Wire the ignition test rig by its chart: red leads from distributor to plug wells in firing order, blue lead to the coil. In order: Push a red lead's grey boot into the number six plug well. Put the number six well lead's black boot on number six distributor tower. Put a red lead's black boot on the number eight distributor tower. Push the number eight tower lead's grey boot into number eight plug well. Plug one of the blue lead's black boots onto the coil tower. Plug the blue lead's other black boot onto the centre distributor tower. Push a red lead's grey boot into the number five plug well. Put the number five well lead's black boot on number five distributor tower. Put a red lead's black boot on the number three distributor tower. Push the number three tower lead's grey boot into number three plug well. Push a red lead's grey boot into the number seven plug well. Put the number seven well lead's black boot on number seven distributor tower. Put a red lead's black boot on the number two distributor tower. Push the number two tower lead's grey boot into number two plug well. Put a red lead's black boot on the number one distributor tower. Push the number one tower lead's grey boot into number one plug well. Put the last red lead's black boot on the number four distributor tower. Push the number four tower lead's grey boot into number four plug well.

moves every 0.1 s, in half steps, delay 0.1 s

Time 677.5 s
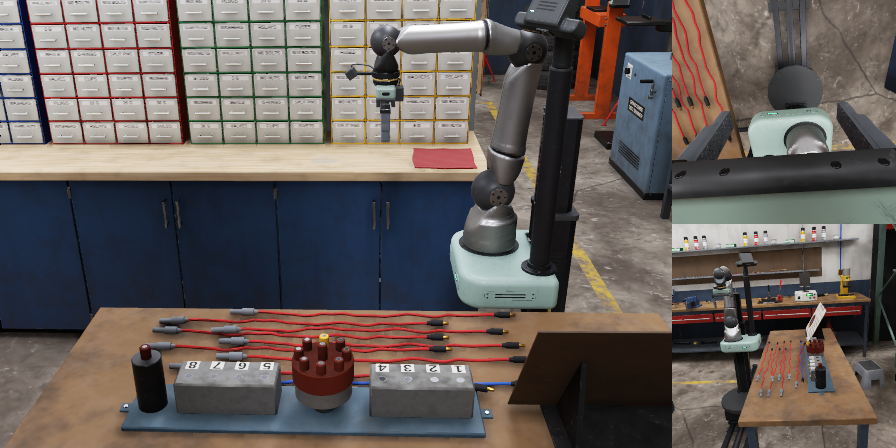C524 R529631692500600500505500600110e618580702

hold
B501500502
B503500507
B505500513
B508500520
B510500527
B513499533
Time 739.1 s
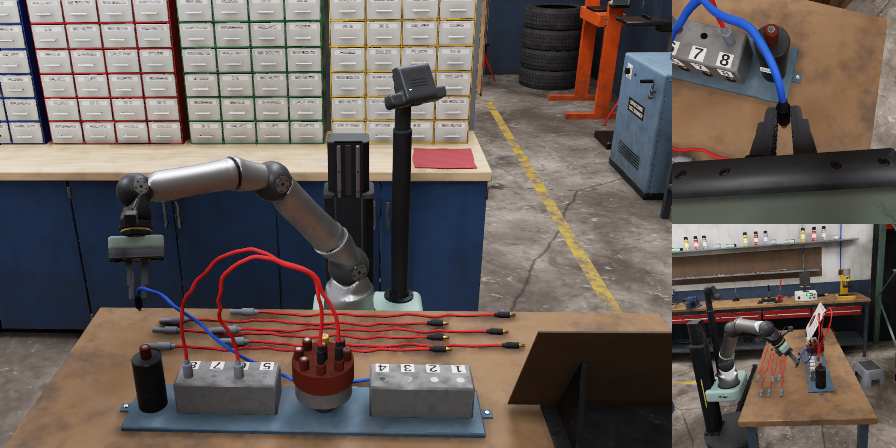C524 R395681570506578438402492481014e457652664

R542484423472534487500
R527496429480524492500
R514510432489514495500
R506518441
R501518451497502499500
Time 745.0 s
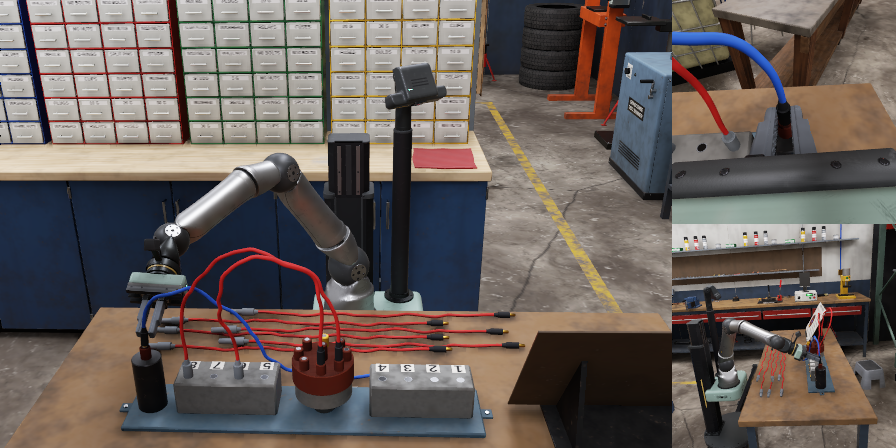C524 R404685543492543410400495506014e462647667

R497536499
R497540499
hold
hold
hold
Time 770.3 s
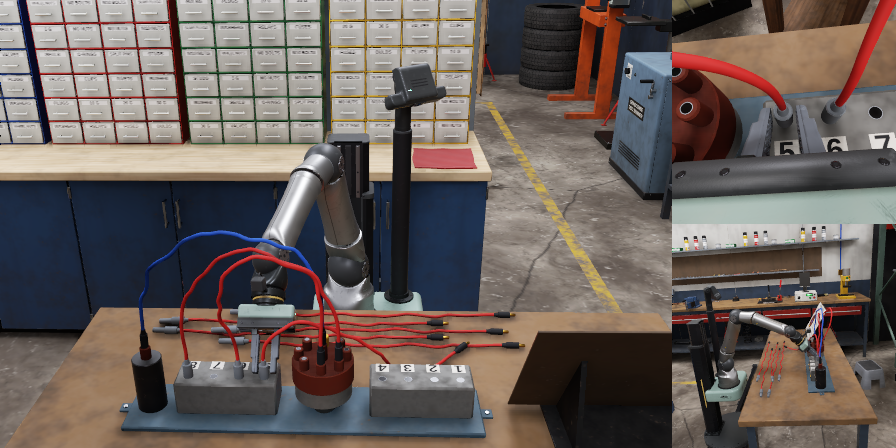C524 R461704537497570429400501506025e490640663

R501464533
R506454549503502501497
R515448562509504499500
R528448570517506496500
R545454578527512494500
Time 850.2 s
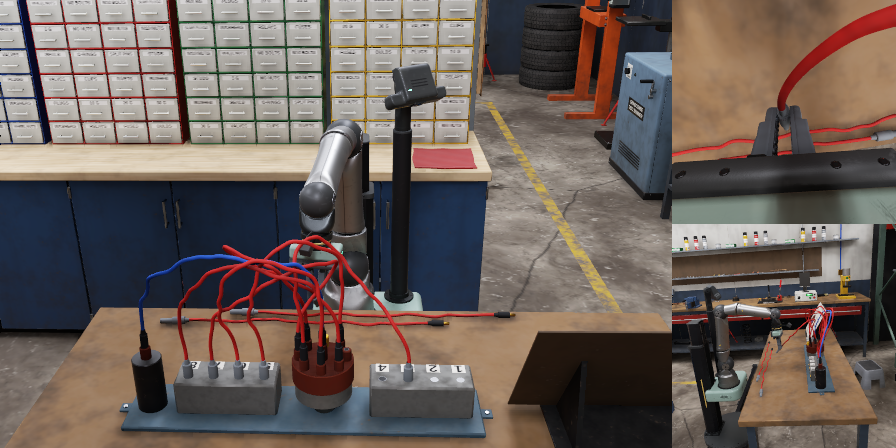C524 R488697595495599490402497518012e503633690

R620482460471526507500
R618482461472526509500
R617482459472528509500
R617482459472528509500
R613484457472526509500
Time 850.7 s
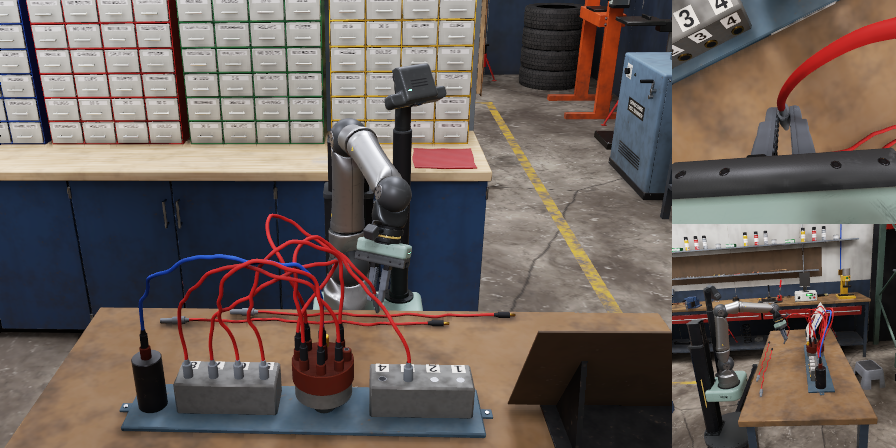C524 R521692584481593468410496543012e506633691

R597484447472526509500
R579486432473526511500
R553490411476526514500
R530494395477526516500e570534407
R513500390480524516500
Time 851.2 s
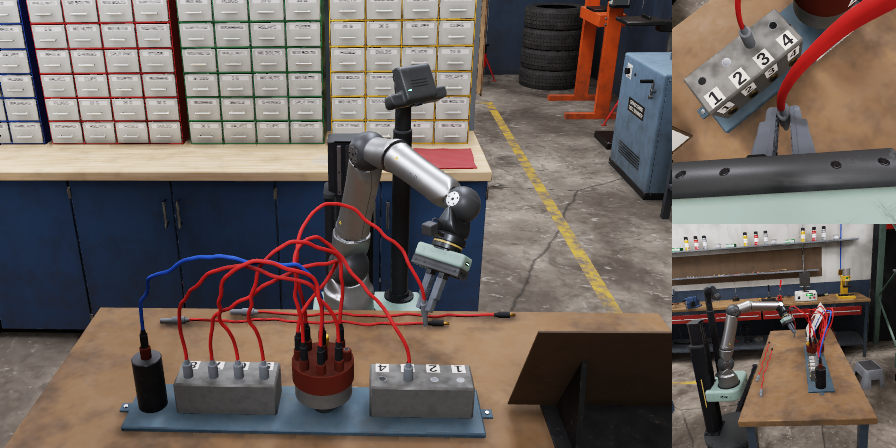C524 R542688565461580454424500565012e518636673

R504504396483518514500
R497512406488512511500
R495518421494508506500
R495520436497502502500
R495518450
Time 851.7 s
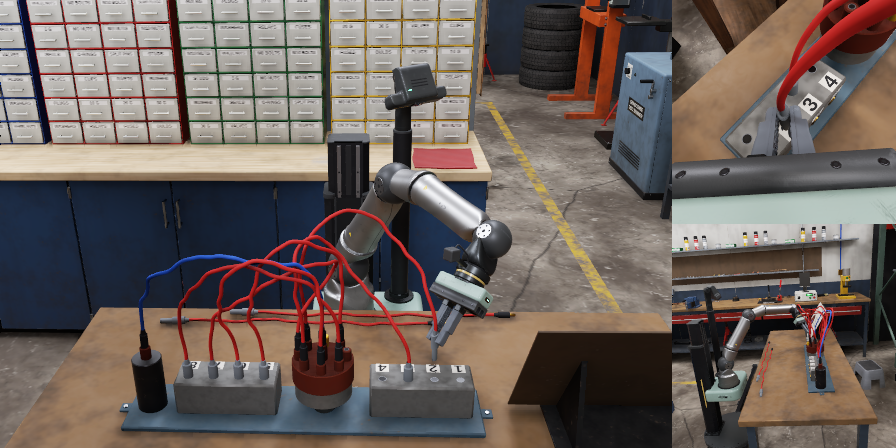C524 R543691540447571453434501575012e533649650

R496512466
R497510478
R499504491
R501502497
hold
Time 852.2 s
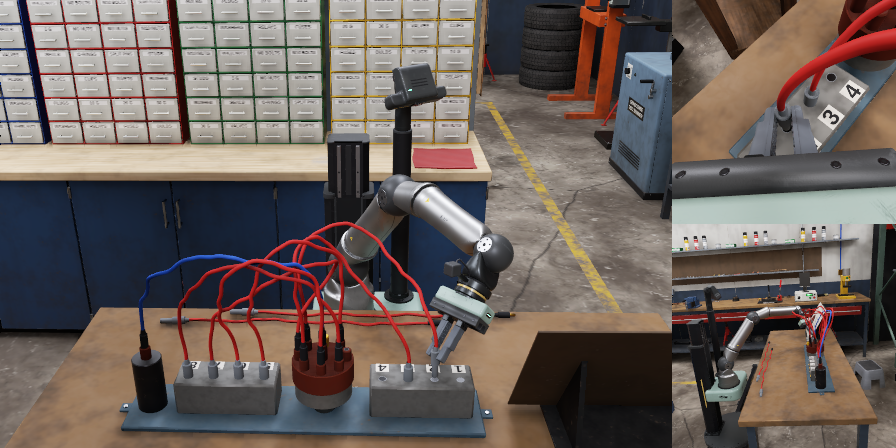C524 R543694533448570452433501574015e534654643

hold
hold
hold
hold
hold
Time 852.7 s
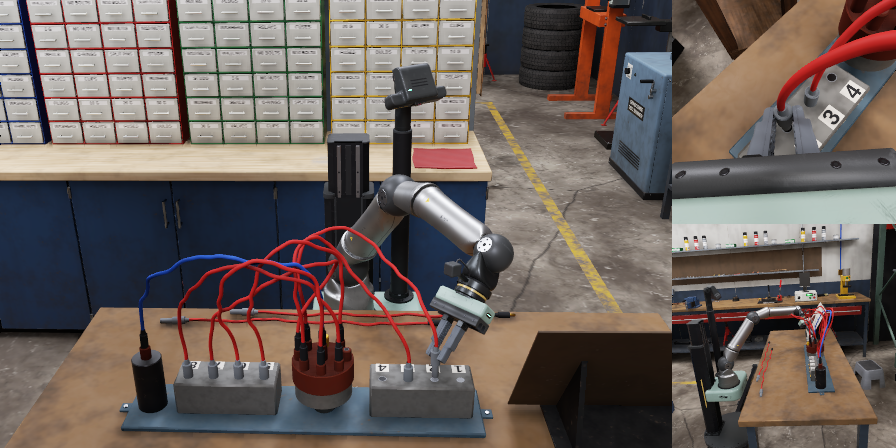C524 R543694533448570452433501574017e534654643

hold
hold
hold
R497504499501500502500
R496508501
R497508499
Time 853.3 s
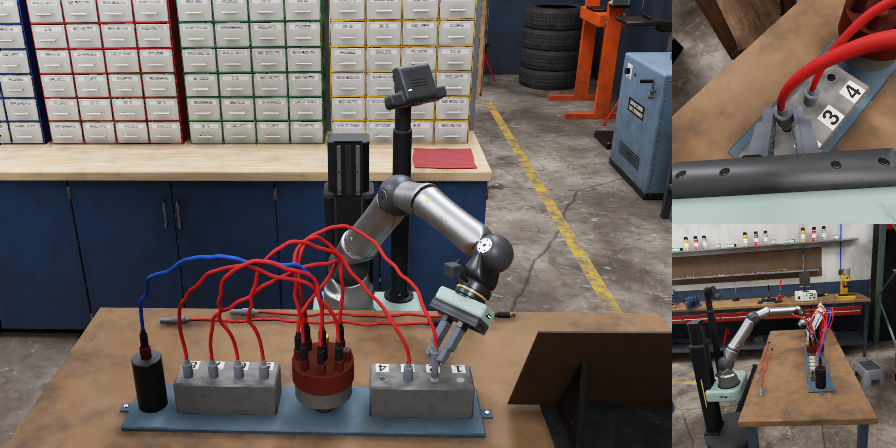C524 R542695533447570452433500574018e534654643

R500506500
R500516500
R500526500
R500532500
R497532499
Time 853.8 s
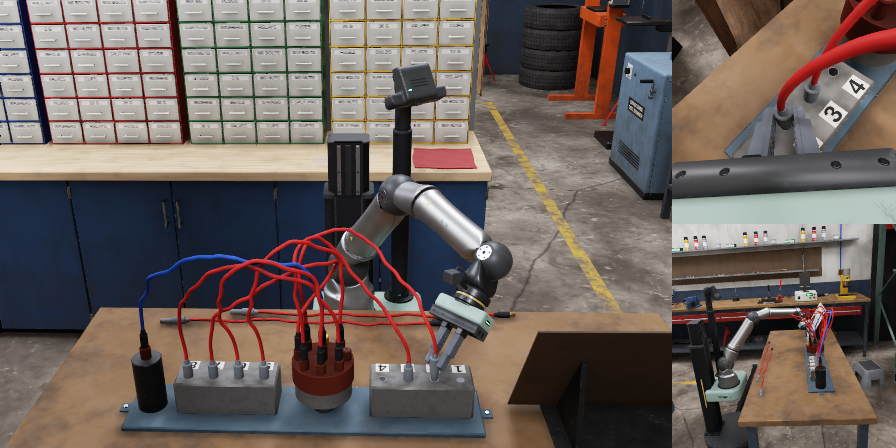C524 R542699533447570452433501574018e535654643

R497532499
R497532499
R496536498
R496530498
R496524498
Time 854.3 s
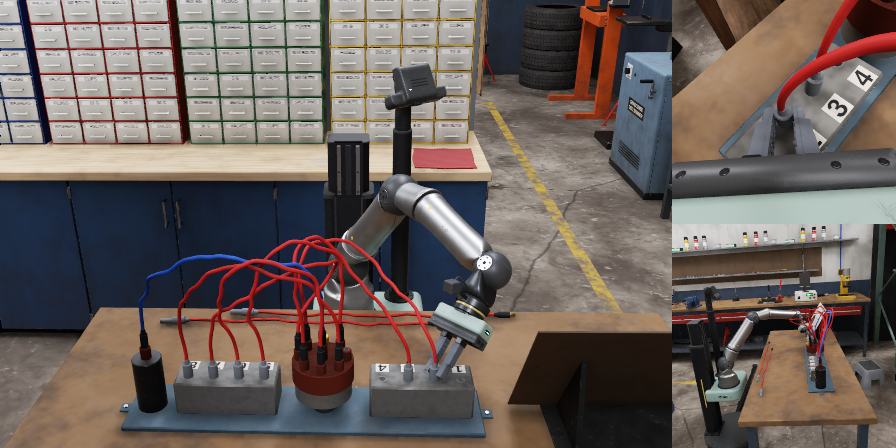C524 R543704533447569451433501574018e535654644

hold
hold
R499516498
R500508500
R500502500
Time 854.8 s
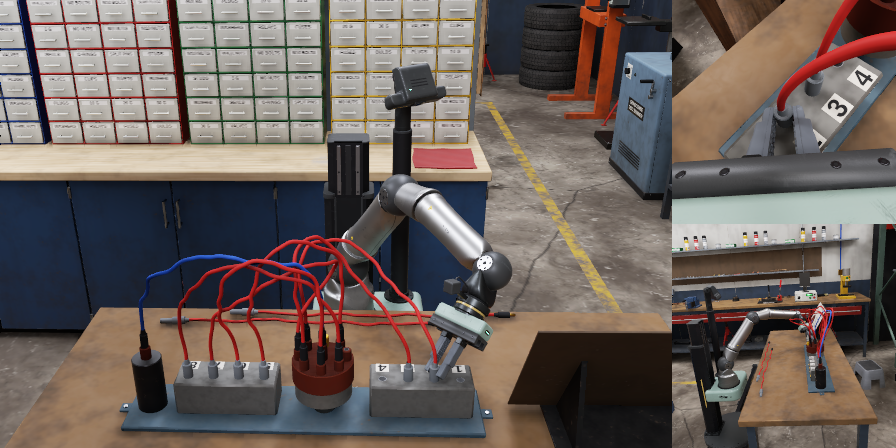C524 R543704533447569451433501574018e535654644

R500496500
R500494500
hold
hold
R500500500
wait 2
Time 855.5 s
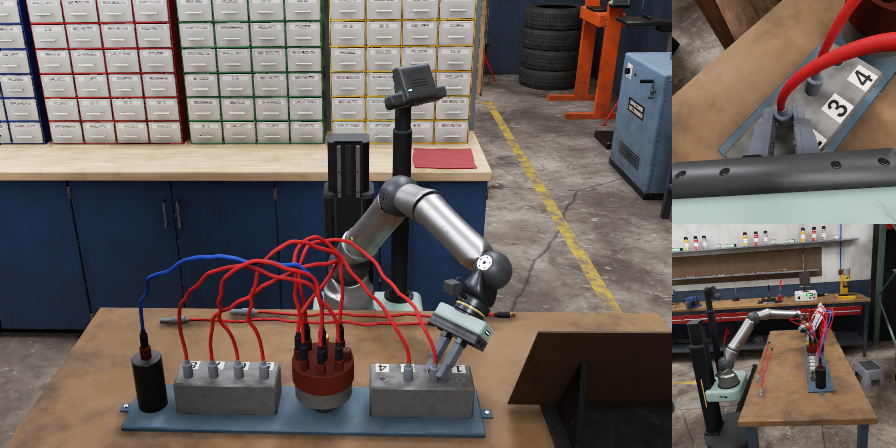C524 R543704533447570452433500574018e535655643

hold
R500500500500500500510
R500500500500500500507
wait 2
R502496503
R508488509
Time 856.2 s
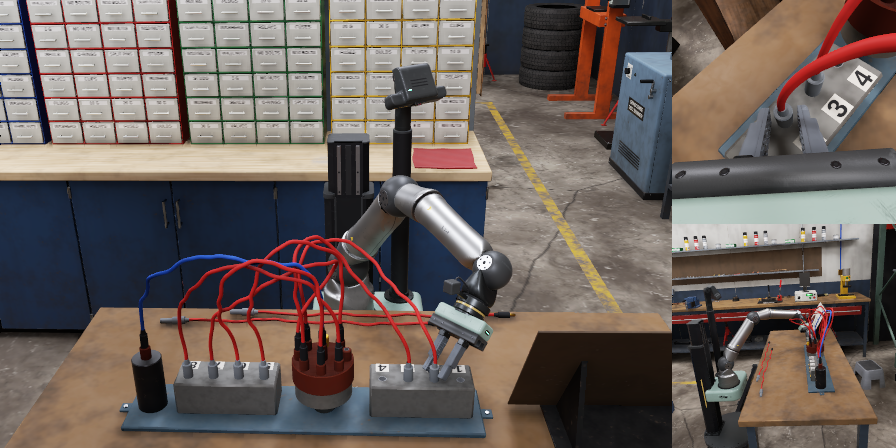C524 R543704533447570452433500574028e535655643

R516476516
R526464524
R535454537
R540450552
R537452569
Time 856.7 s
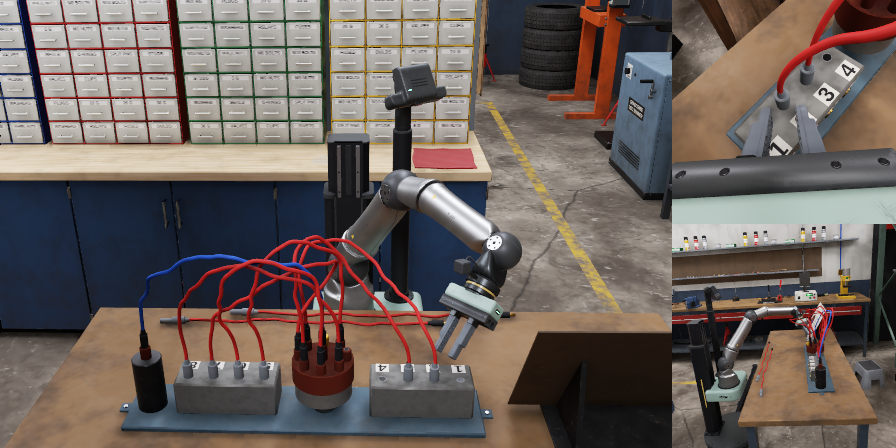C524 R549694540447570452433500574025e536652647

R535462587
R529472604
R521484614502504496500
R515494615508506490497
R507508611514512481500
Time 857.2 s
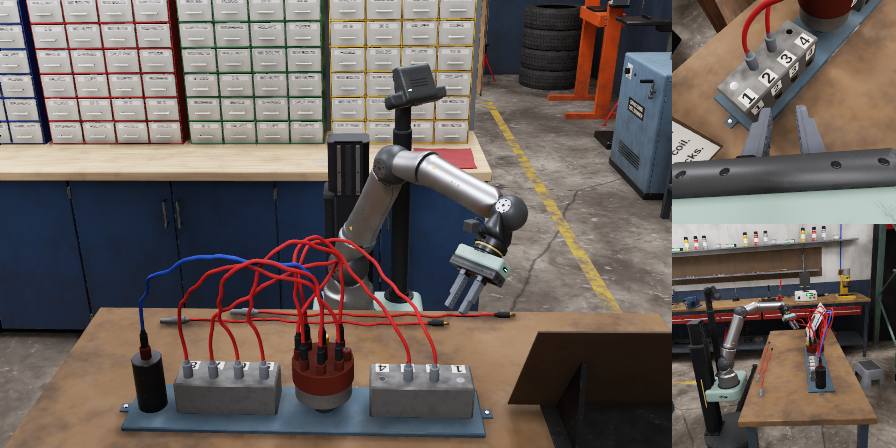C524 R557686567448571453434501575025e533642664

R499522605523518470500
R490532596531524460500
R484534591532528452500
R482530587533528446500
R479522587531528443500
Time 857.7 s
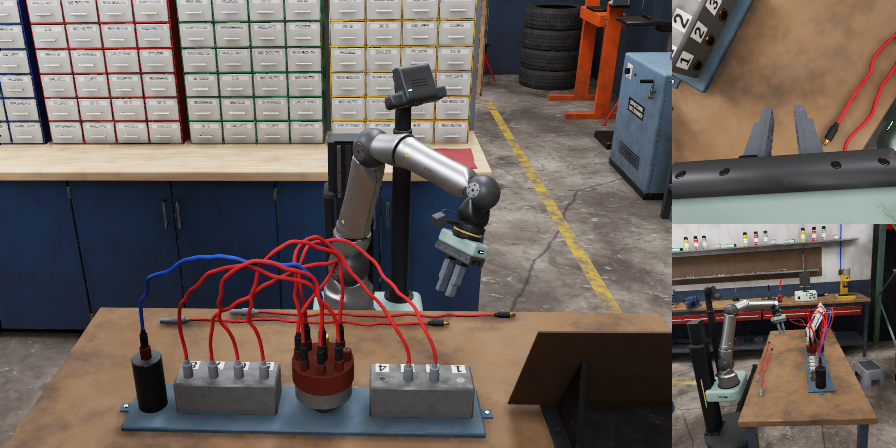C524 R555693594470594480450503587022e520635678

R478514582527530440500
R478512575525530440500
R477520559521530438500
R478530542517530436500
R480542523512528436500
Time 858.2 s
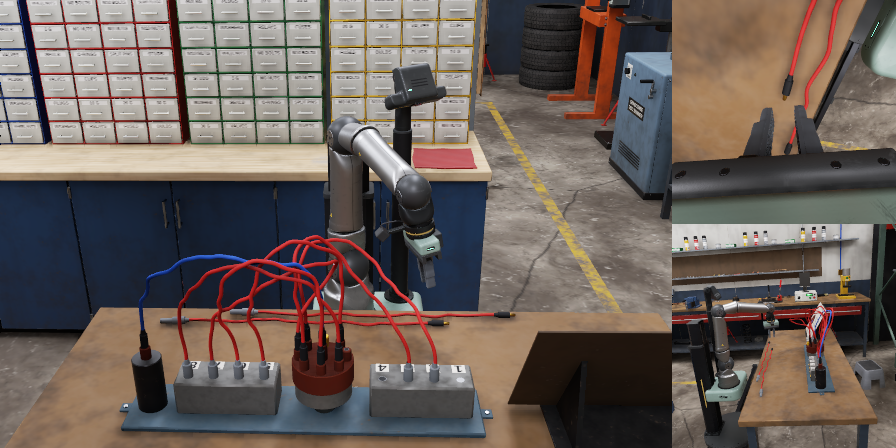C524 R549698614524597503477502597022e504632695

R481550508510528440500
R481548501507526447500
R484540498504520456500
R490528500503514469500
R494516499502508482500
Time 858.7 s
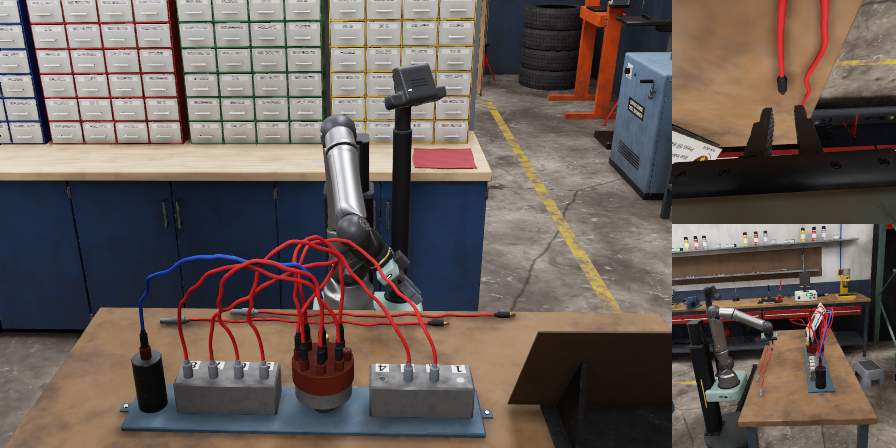C524 R545710616568574499501501600022e499633701

R497506499
hold
hold
R508508502
R520516501500502500500
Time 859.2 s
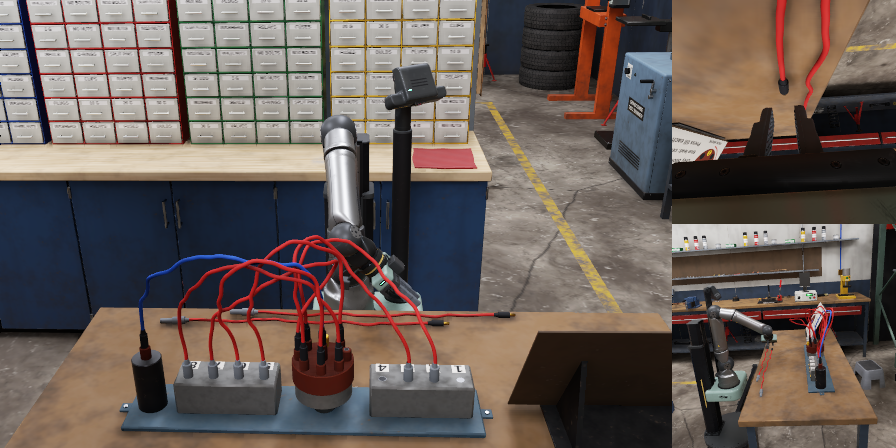C524 R544711616571570498503500600022e499632699

R532528500501502502500
R540536499
R543540500
R538542499
R528538498
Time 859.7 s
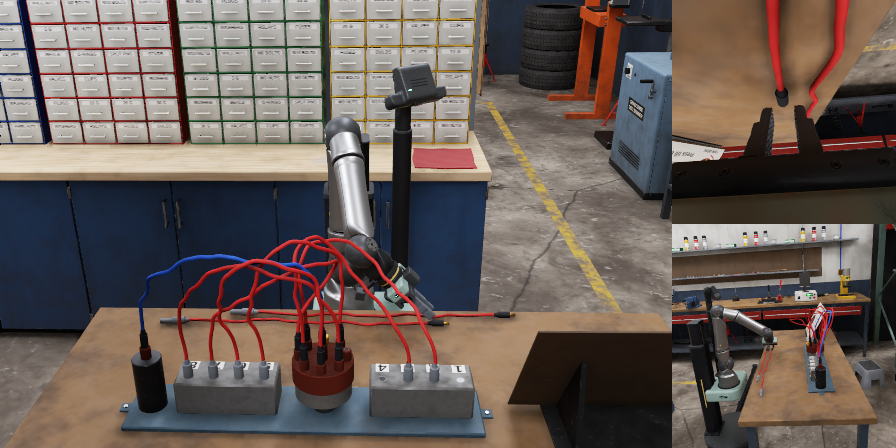C524 R554720616571571498504499600022e502632695

R516532499
R507520500
R502512499500502500500
hold
hold
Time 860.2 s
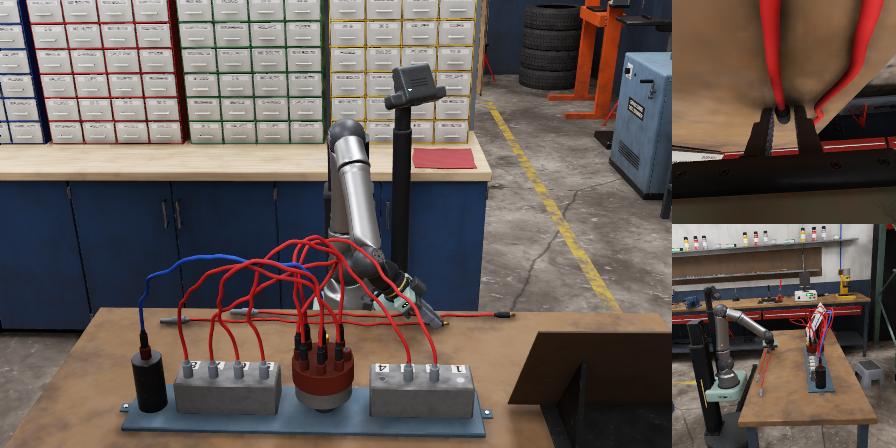C524 R557726616571570497504500600022e504632690

R500506500499500503478
hold
hold
R500506500500500500500
hold
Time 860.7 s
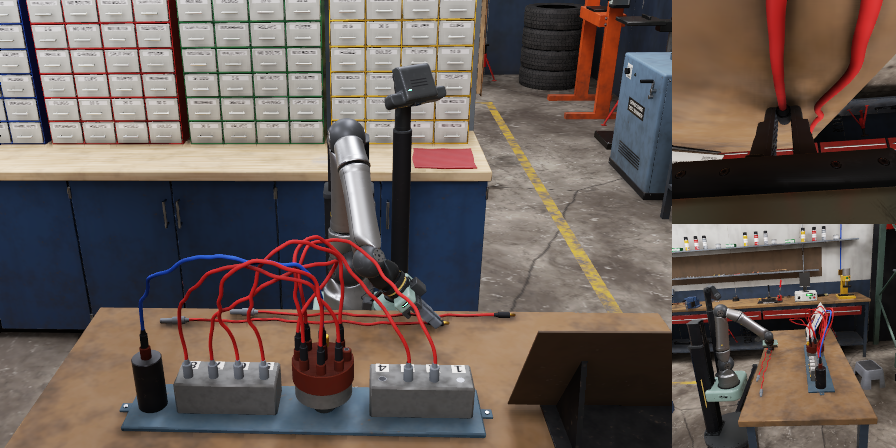C524 R557726616571571497504500600014e504632691

hold
R500498500
R500488500
R497470499499498503500
R492456496499496506500
